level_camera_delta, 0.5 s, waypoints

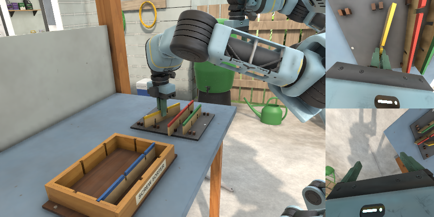R 302 168 1030, 0 100 0, -78 0 -63, 110. L -22 367 849, 0 100 0, 68 0 -73, 5. Base. Camera 1207, -2 38 92, 100 6 0

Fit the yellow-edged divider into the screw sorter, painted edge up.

R500500500 L498449493499498501495 B499500500
